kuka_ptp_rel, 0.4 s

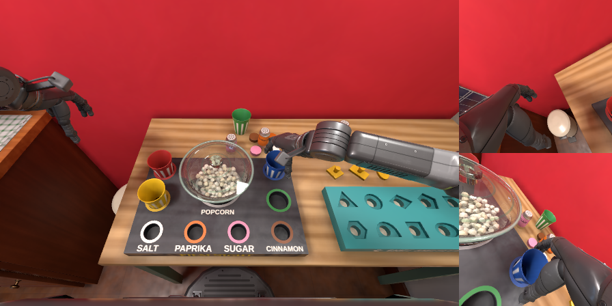R joints 67 55 -83 121 45 -60 49, 428 -154 970, 0 0 -100, 91 42 0, 94, tips 15 -8 124, 24 101 125, 6 101 125, -10 42 64, -22 39 59. L joints 32 58 -6 114 51 -96 30, 451 400 1109, 0 0 -100, -99 -17 0, 86, tips 15 3 125, 24 -98 125, 6 -97 125, -10 -40 66, -21 -39 59. Torso joints 387. Base. Head 0 52. Camera 67 1 1472, 62 0 -78, 0 -100 0

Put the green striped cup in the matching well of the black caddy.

R: PTP_REL {A1 6.45, A2 -6.44, A3 1.44, A4 -8.17, A5 8.22, A6 -2.08, A7 -5.37}
R: SET_ring({ring_x 0.0, ring_y -0.5, ring_z 1.0})
L: PTP_REL {A1 -0.02, A2 -0.02, A3 -0.03, A4 -0.07, A5 -0.03, A6 0.06, A7 -0.03}
L: GRIP(85.4)
